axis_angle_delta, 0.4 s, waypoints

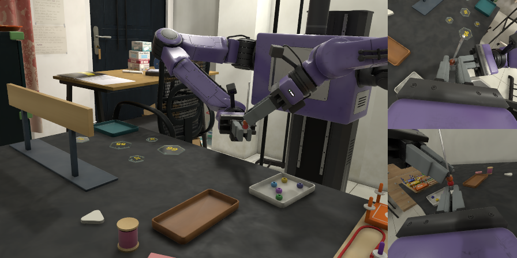R 458 45 86, 68 73 0, 73 -68 0, 9. L 459 60 132, 36 -65 -67, -87 -50 1, 19. Camera 1087 475 320, -70 -66 -29, -70 72 4

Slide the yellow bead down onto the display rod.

right position: 0.0 0.1 0.0; gripper: 0.0
left position: 1.0 10.2 -7.2; rotation: 0.02 -0.03 -1.00 26.6
